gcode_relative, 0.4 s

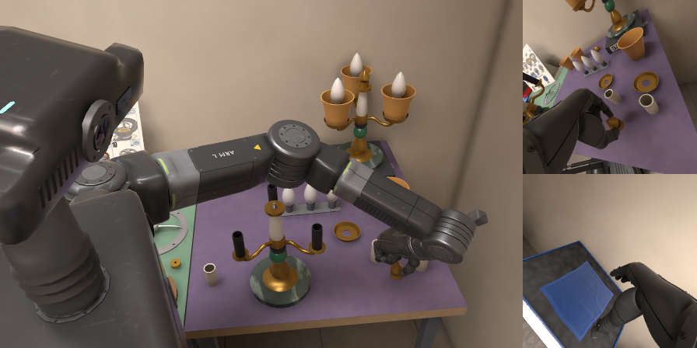R 341 -519 509, 0 0 -100, 100 0 0, 96, tips 15 -12 123, 21 106 124, 4 106 125, -13 107 122, -28 104 102. L 525 159 62, 0 0 -100, 13 -99 0, 10, tips 15 -29 124, 16 -66 125, 6 -43 67, -10 -40 60, -21 -40 54. Base. Camera 91 -308 811, 24 74 -62, 93 -37 -8

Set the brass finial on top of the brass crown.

T1 G91 G1 X-0.4 Y0.4 Z0.2
T2 G91 G1 X-14.2 Y19.1 Z37.1 A0.0 B-0.2 C-15.8 S0.0
T2 M100 (middle) 0.1 -0.6 -3.4
T2 M100 (ring) 0.1 -1.0 -1.7
T2 M100 (little) -0.6 -0.5 -2.2
